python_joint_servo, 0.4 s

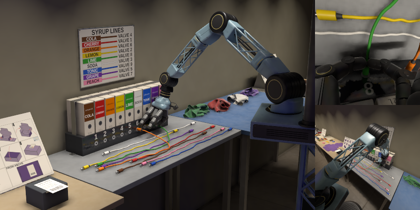R joints 38 54 18 90 -1 32 -100, 780 -277 44, 20 16 -97, 26 94 21, 1, tips 0 -15 159, 30 116 164, 0 9 161, -30 117 164. Torso joints 583. Base. Camera -78 2043 781, 34 -91 -24, -94 -35 0
arm.servo_j([0.664, 0.937, 0.315, 1.565, -0.025, 0.560, -1.750])
arm.gripper.move(0.001)
arm.move_thumb(0.000, -0.015, 0.159)
arm.move_index(0.030, 0.116, 0.164)
arm.move_middle(0.000, 0.009, 0.161)
arm.move_ring(-0.030, 0.117, 0.164)
torso.move(0.583)
base.move(0.000, 0.000, 0.000)

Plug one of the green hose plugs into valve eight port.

arm.servo_j([0.656, 0.950, 0.314, 1.525, -0.027, 0.578, -1.748])
arm.gripper.move(0.000)
arm.move_thumb(0.000, -0.008, 0.155)
arm.move_index(0.030, 0.114, 0.166)
arm.move_middle(0.000, -0.002, 0.155)
arm.move_ring(-0.030, 0.116, 0.163)
